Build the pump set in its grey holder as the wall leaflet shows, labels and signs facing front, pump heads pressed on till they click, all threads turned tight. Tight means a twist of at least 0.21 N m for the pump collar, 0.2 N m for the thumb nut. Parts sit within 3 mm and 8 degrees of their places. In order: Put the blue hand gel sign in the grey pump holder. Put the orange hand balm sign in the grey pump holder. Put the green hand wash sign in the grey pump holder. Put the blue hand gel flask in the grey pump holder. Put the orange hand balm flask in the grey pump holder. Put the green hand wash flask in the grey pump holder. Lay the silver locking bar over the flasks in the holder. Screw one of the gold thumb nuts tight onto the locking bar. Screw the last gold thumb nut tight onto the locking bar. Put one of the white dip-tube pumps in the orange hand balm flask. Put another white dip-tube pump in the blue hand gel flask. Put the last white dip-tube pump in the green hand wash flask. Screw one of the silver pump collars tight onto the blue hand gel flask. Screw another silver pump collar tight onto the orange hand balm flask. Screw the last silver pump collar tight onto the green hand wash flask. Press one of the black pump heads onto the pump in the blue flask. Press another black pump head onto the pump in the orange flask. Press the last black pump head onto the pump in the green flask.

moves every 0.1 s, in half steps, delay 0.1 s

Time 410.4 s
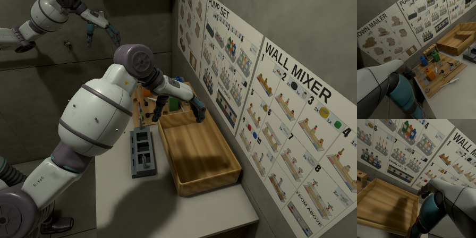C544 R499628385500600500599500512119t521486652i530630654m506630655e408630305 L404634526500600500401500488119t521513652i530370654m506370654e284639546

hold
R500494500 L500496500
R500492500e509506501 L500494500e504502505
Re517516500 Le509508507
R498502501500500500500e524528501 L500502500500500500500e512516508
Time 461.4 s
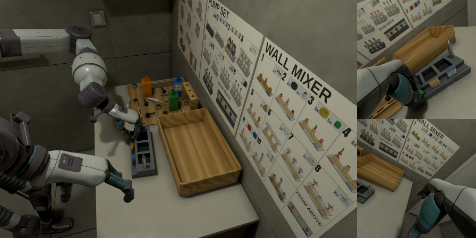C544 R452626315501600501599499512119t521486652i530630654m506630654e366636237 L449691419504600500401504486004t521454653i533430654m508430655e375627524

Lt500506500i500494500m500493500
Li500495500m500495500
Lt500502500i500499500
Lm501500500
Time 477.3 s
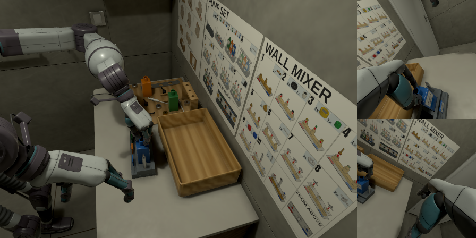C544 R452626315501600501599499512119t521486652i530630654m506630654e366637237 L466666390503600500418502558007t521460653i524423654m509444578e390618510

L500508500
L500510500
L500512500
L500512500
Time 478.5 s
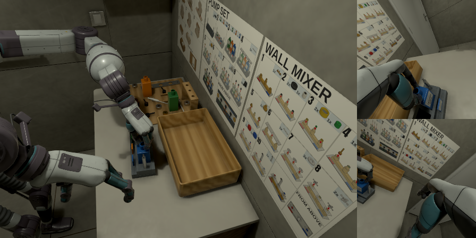C544 R452626315501600501599499512119t521486652i530630654m506630654e366636237 L466673390503600500418503558007t521460653i524423654m509444578e389621509

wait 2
Lt502490497i502511497
Lt501500500i500501500
Lt500501500i500499500
hold
Lt500501500i500499500
hold
Lt500504500i499496500
Lt500504500
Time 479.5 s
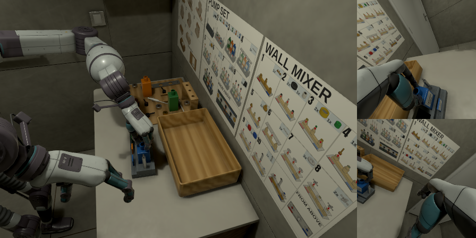C544 R452626315501600501599499512119t521486652i530630654m506630654e366636237 L466673390503600500418503558011t521464653i523420655m509444578e389621509

Lm500500502
Lt500502500m500501507
Li500499500m500502509
Lm500503507
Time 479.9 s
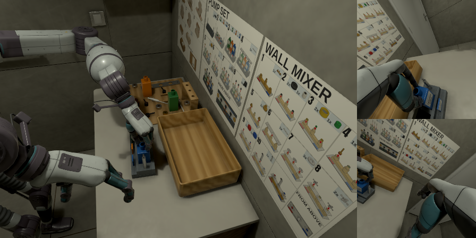C544 R452626315501600501599499512119t521486652i530630654m506630654e366636237 L466673390503600500418503558016t521467653i523417655m509446584e389621509

Lm500502505
Lt501501500m500501504
hold
L500492500m500499502
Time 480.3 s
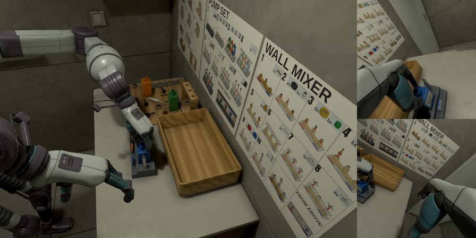C544 R452626315501600501599499512119t521486652i530630654m506630654e366636237 L466673390503600500418503558016t521468653i523416655m509448590e389621509

L500478500m500499502
L499454503
L499430507500502500500m500499502e501460508
L497426529500506500500t500502500i500498500e490454523
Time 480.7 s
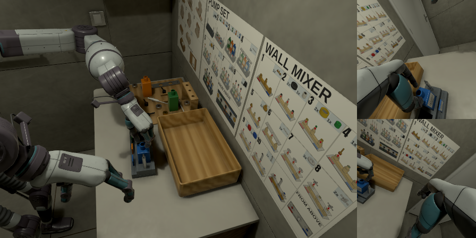C544 R452626315501600501599499512119t521486652i530630654m506630654e366636237 L466664391503600499419503558016t522468653i523416655m509447592e390617510

L496440564500510500500e467462548
L493468595501514502500e447480567
L494486613499516503500e437490573
L493500617499518503500e431496571
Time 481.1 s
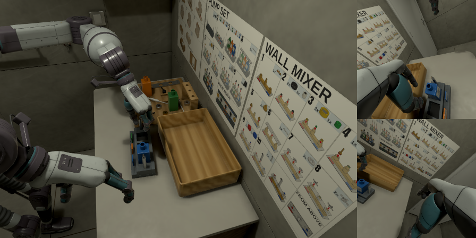C544 R452626315501600501599499512119t521486652i530630654m506630654e366636237 L465656408503600500424502565019t521470653i523414655m509446593e380612522

L492506615501518502500e430500567
L494502613500518500500e431498560
L492506613500516500500e434500555
L492506615501516502500e434500550
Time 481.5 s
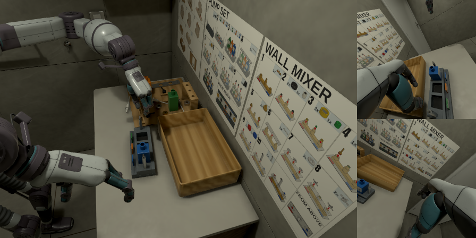C544 R452626315501600501599499512119t521486652i530630654m506630654e366636237 L463657428503600500432502573020t521470653i523414655m509446593e370611532

L492504615501518502500e439500542
L492506615501518502500e443500536
L492506613501518502500e448500532
L492506613501516502500e453500528
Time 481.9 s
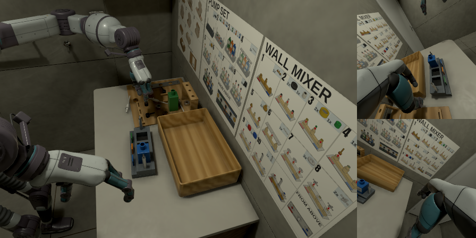C544 R452626315501600501599499512119t521486652i530630654m506630654e366636237 L461658452503600500442502581020t521470653i523414655m509446593e357612541

L494504613501516502500e456498524
L494502613500516500500e463498519
L492506613501518502500e467500515
L492506613501518502500e473500513
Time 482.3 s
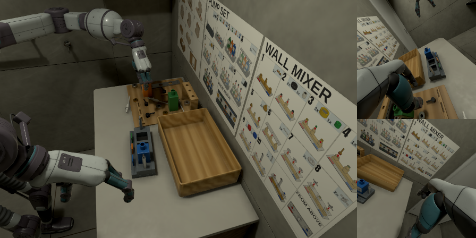C544 R452626315501600501599499512119t521486652i530630654m506630654e366636237 L459659478502600499454502589020t521470653i523414655m509446593e345612547

L494504613503518501500e478498511
L492506613503518501500e486496508
L492504613503518501500
L494508604502514499500
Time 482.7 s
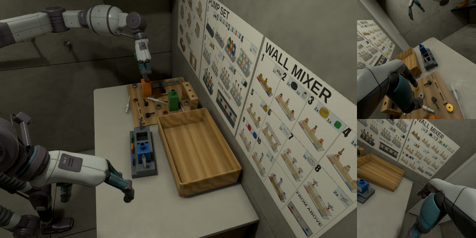C544 R452626315501600501599499512119t521486652i530630654m506630654e366637237 L458660499502600499464501593020t521470653i523414655m509446593e342611549

L494520587503512501500
L496530560503510501500
L500532528
L502526506
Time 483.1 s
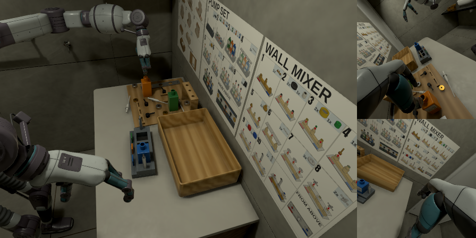C544 R452626315501600501599499512119t521486652i530630654m506630654e366636237 L457665515502600499472501596020t521470653i523414655m509446593e341613549

L501514497
hold
hold
hold
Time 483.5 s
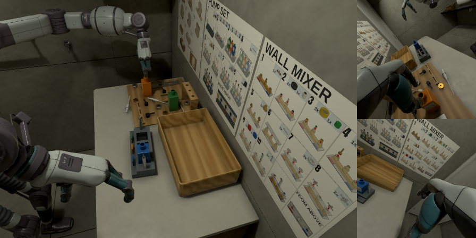C544 R452626315501600501599499512119t521486652i530630654m506630654e366636237 L457667515502600500472500596020t521470653i523414655m509446593e341614548

hold
L501512502501500502500
L503524501501498504500
L502532499e507502497
L502530499503500501500
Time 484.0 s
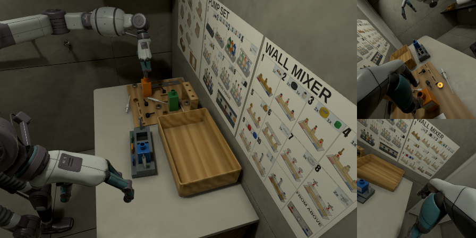C544 R452626315501600501599499512119t521486652i530630654m506630654e366636237 L457670515500600501471499596020t521470653i523414655m509446593e342615548

L500528500503500501500
L500524500
L500514500
hold
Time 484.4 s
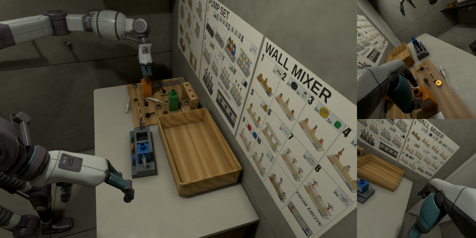C544 R452626315501600501599499512119t521486652i530630654m506630654e366636237 L457675515499600502471498596020t521470653i523414655m509446593e342615548

hold
L500500500
Lt500499500i500501500
Lt500496500i500505500
hold
Lt500496500i500505500
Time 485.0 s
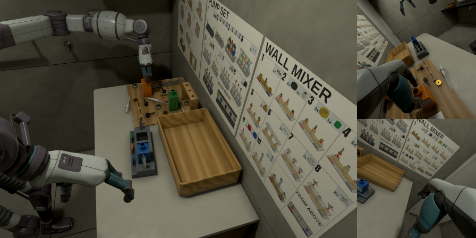C544 R452626315501600501599499512119t521486652i530630654m506630654e366636237 L457676515499600502471498596016t522468653i523417655m509446593e342616548

Lt500497500i501505500
Lt500497500i501505500
Lt500497500i501505500
Lt500497500i499500500
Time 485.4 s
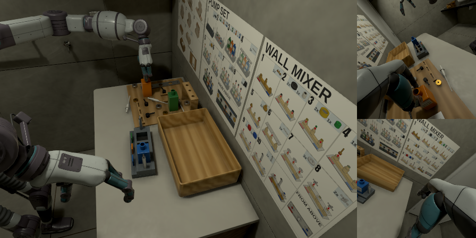C544 R452626315501600501599499512119t521486652i530630654m506630654e366636237 L457676515499600502471498596010t522464653i524422655m509446593e342616548

Lt500494499i501507498m500500499
Lt501486496i502516495m500500496
Lt502479493i504523491
Li504522492m500500496
Lt502478493i504522492m500500496
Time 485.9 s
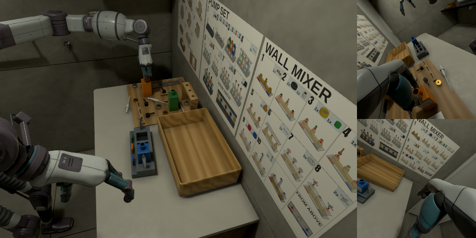C544 R452626315501600501599499512119t521486652i530630654m506630654e366636237 L457676515499600502471498596007t522463653i524424654m509446590e342616548

Lm500500496
Lm500500496
L500498500m500500496
L500484500
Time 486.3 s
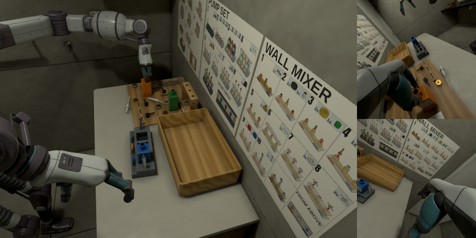C544 R452626315501600501599499512119t521486652i530630654m506630654e366636237 L457676515499600502471498596007t521462653i524425654m509446585e342616548

L501468497m500500496
L501444491500498500500
L501430480500492500500
L502430452500482500500m500499498
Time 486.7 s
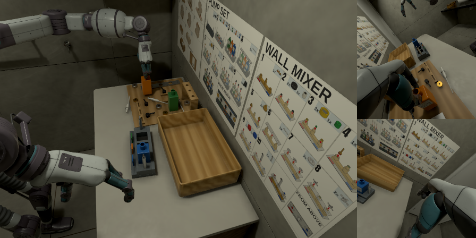C544 R452626315501600501599499512119t521486652i530630654m506630654e366636237 L457668514500600502470498595007t521462653i524425654m509446580e342613548

L503446421498470501500e484480509
L504460403498464501500e488480507
L505468401498462501500e491482506
L505472399499462498500
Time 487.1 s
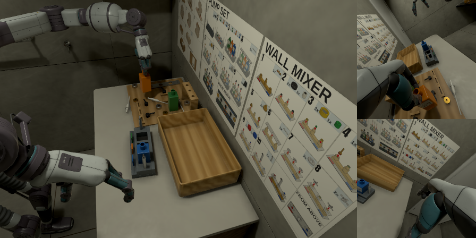C544 R452626315501600501599499512119t521486652i530630654m506630654e366636237 L458658501499600502454498589007t521462653i524425654m509445579e340610549

L505474399499462498500
L505470399497462499500
L505472399497462499500
L505472399499462498500e532484487
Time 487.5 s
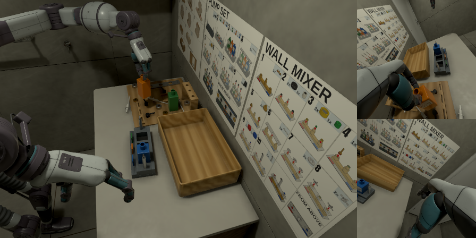C544 R452626315501600501599499512119t521486652i530630654m506630654e366636237 L459652480499600501431498573007t521462653i524425654m509445578e342607549

L505472399499462498500e538482482
L505472399500462500500
L505472401500462500500t504478493m500499500
L505474401500462500500
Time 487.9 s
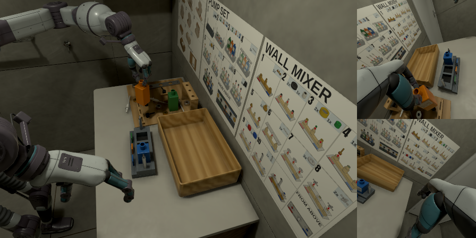C544 R452626315501600501599499512119t521486652i530630654m506630654e366636237 L460646459499600501414499551007t521462653i524425654m509445578e350604545

L507472400499462498500
L506472398499462498500e577482450
L505472399500462500500e584478440
L505472401502462499500e586478431
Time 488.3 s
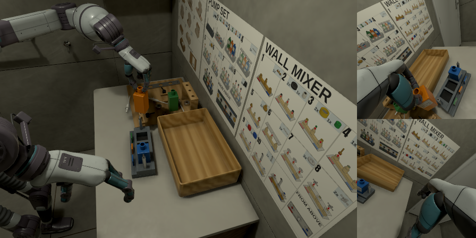C544 R452626315501600501599499512119t521486652i530630654m506630654e366636237 L462639436500600500403500523008t522462653i524425654m509444578e369601534

L505472401502462499500e589480421
L505470401502462499500e588474413
L505478405501464502500e583478411
L505500422502472499500e564490424
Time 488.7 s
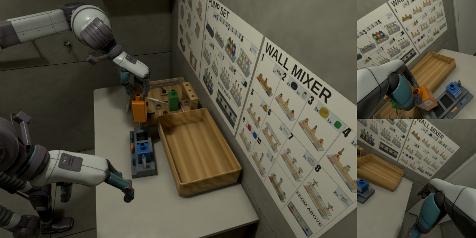C544 R452626315501600501599499512119t521486652i530630654m506630654e366636237 L463634419501600500400501499008t522462653i524425654m509444578e382598521

L504524445502480499500e544504443
L500536474502488499500
L500530494
L498520501500500500500
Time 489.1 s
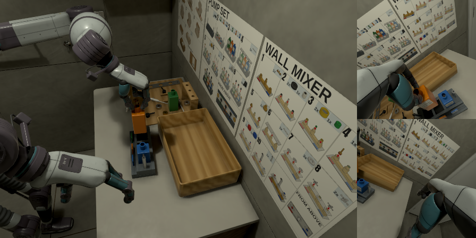C544 R452626314501600501599499512119t521486652i530630654m506630654e366636237 L463637406501600500402501483008t522462653i524425654m509444578e392599509

hold
L500500500
hold
hold
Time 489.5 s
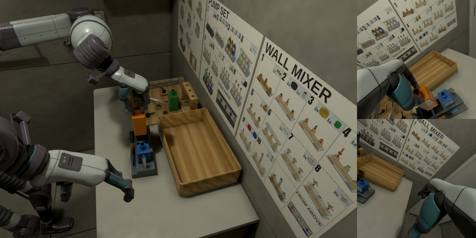C544 R452626315501600501599499512119t521486652i530630654m506630654e366636237 L463639406501600500401501483008t522462653i524425654m509444578e392599509

hold
hold
L500514500
L502532499502500499500
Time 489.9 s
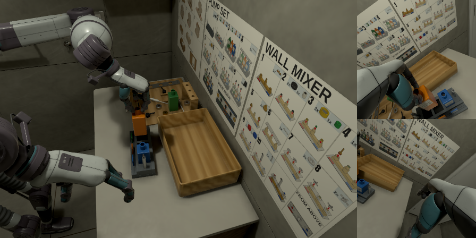C544 R452626315501600501599499512119t521486652i530630654m506630654e366636237 L463640406501600500401501483008t522462653i524425654m509444578e392600510

L502556499
L500568500e497530503
L501576502e495532504
L501572502e495532504
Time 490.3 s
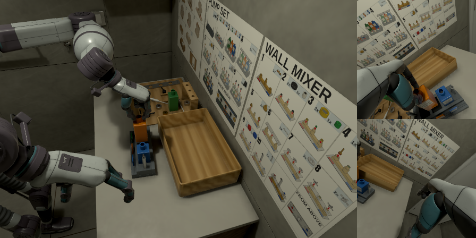C544 R452626315501600501599499512119t521486652i530630654m506630654e366636237 L463653406501600501401501483008t522462653i524425654m509444578e392606510

L500556500
L497542499
L499518498
hold
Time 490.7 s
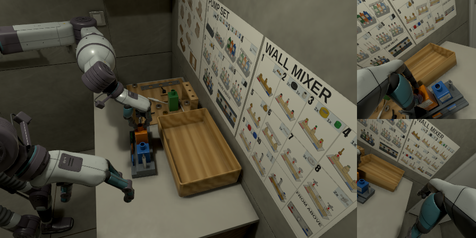C544 R452626315501600501599499512119t521486652i530630654m506630654e366636237 L463662406501600501401501483008t522462653i524425654m509444578e391610510

hold
hold
L500502500
L500508500499502498500
L500512500
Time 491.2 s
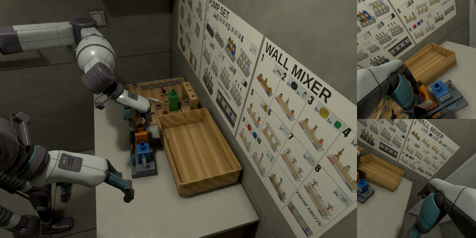C544 R452626315501600501599499512119t521486652i530630654m506630654e366636237 L463663406502600501401502484008t522462653i524425654m509444578e391611510

L499512503
L500510500
L500510500
L500512500
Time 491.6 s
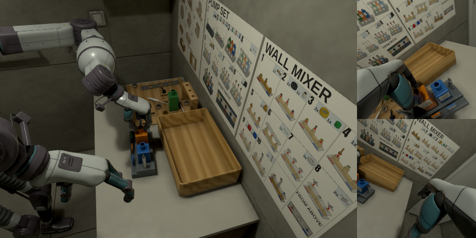C544 R452626315501600501599499512119t521486652i530630654m506630654e366636237 L463665406502600501401502484008t522462653i524425654m509444578e390613510

L500512500
L500512500
L500510500
L500510500
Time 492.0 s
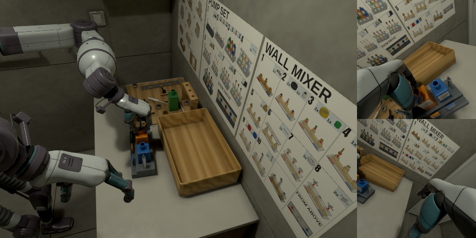C544 R452626315501600501599499512119t521486652i530630654m506630654e366636237 L463667406502600501401502484008t522462653i524425654m509444578e390614510

L500512500
L500512500
L500512500
L500510500e500498500
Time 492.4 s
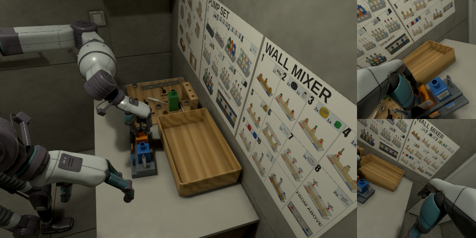C544 R452626315501600501599499512119t521486652i530630654m506630654e366636237 L463670406502600501401502484008t522462653i524425654m509444578e390615510

L500510500
L500508500
L500512500
L500510500
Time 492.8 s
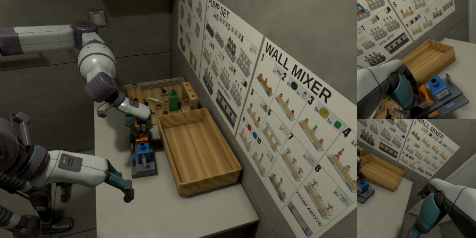C544 R452626315501600501599499512119t521486652i530630654m506630654e366636237 L463672406502600501401502484008t522462653i524425654m509444578e390616510

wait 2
Lt503482495i502517495
Lt501493498i500507498
Lt500501500i500500499
Li501500500
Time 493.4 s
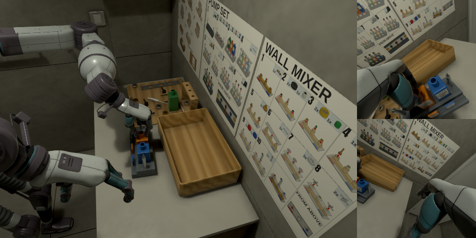C544 R452626315501600501599499512119t521486652i530630654m506630654e366636237 L463672406502600500401502484008t522462652i524424655m509444578e390616510

Lt500501500i501500500
Lt500501500i500499500
Lt500502500i499498500
Lt500504500i499496500
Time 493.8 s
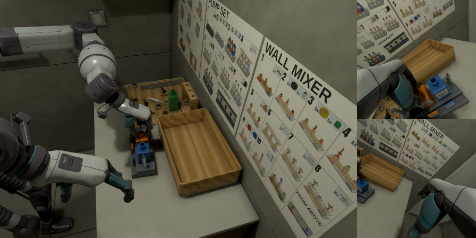C544 R452626315501600501599499512119t521486652i530630654m506630654e366636237 L463673406502600500401502484012t522465653i524421655m509444578e390616510

hold
Lt500502500i500497500m500501502
Li500498500m500501507
hold
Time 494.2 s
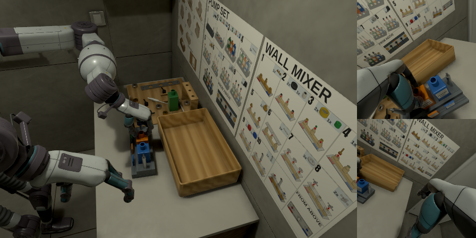C544 R452626315501600501599499512119t521486652i530630654m506630654e366636237 L463673406502600500401502484016t522468653i524418655m509445581e390616510

Li499498500m500500507
Lt500500501m500500507
Lm500500503
L500498500m500500503
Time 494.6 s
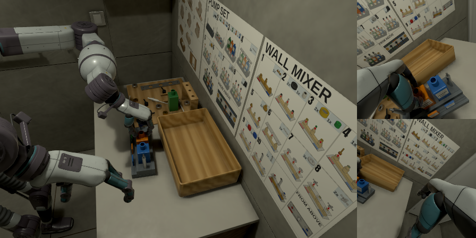C544 R452626315501600501599499512119t521486652i530630654m506630654e366636237 L463673406502600500401502484017t522468653i523416655m509445590e390616510

L500488500m499500502
L500472500
L501448502500498500500m500500502
L503432507500496500500t500501500i500499500m500500502e503462503
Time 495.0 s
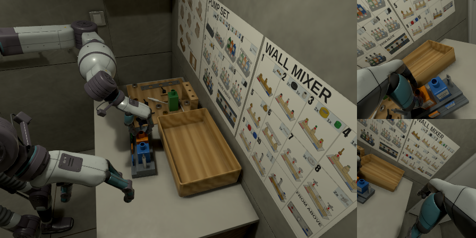C544 R452626315501600501599499512119t521486652i530630654m506630654e366636237 L463667406502600500401502484017t522468654i523415655m508445591e390614510

L512432530500486500500t500502500i500498500e499460507
L524446553500474500500e494468511
L529470572501466502500e491484515
L531492578501464502500e491494515
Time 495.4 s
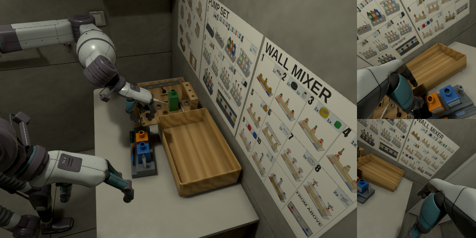C544 R452626315501600501599499512119t521486652i530630654m506630654e366636237 L467656416502600500405502468020t522470654i523414655m508445593e389607512

L534506579501464502500e492500512
L533504577502464499500
L533504577502462499500
L531506578502462499500
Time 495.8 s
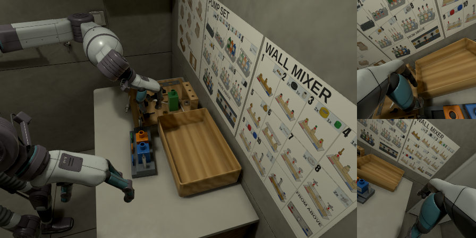C544 R452626315501600501599499512119t521486652i530630654m506630654e366636237 L474657432501600501417502445020t522470654i523414655m508445593e387608515

L531506578503464501500e495500504
L533506577503464501500e497496503
L533506577502464499500e500498500
L531508578502462499500e500504500
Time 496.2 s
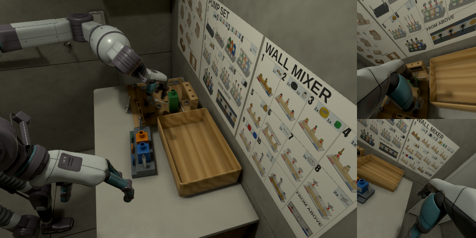C544 R452626315501600501599499512119t521486652i530630654m506630654e366636237 L481658448501600501434501425020t522470654i523414655m508445593e386608516

L533504577502462499500e502502499
L533504577502464499500e505500496
L533508577500464500500e506502493
L531504578502464499500e507500491
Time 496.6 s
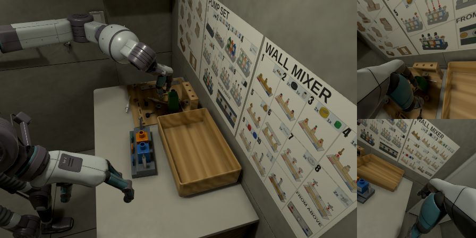C544 R452626315501600501599499512119t521486652i530630654m506630654e366636237 L487659464500600501456501410020t522470654i523414655m508445593e387609515

L531504578502464499500e510500487
L531508576503464501500e511504485
L529516566502468499500e511506485
L523526551502476499500
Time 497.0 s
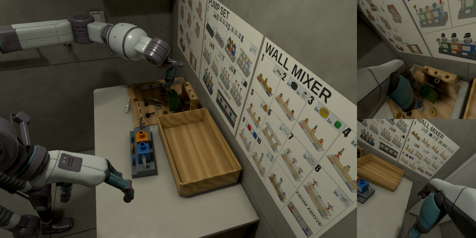C544 R452626315501600501599499512119t521486652i530630654m506630654e366636237 L494661480500600501480501402020t522470654i523414655m508445593e389609513

L512534530502486499500
L504530511
L501518502
hold
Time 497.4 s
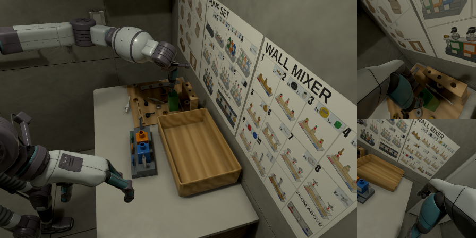C544 R452626315501600501599499512119t521486652i530630654m506630654e366636237 L495667484500600502486502401020t522470654i523414655m508445593e390612511

hold
hold
L500502500
hold
hold
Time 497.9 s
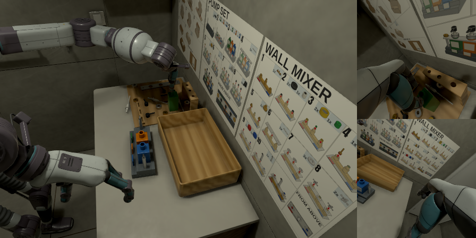C544 R452626315501600501599499512119t521486652i530630654m506630654e366636237 L495667484500600502486502401020t522470654i523414655m508445593e389612511

hold
L500510500
L502522499
L502530499
L502526499
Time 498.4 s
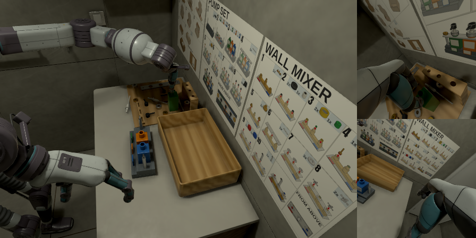C544 R452626315501600501599499512119t521486652i530630654m506630654e366636237 L495669484500600502486502401020t522470654i523414655m508445593e389613511

L502522499
L500520500
L500514500
hold
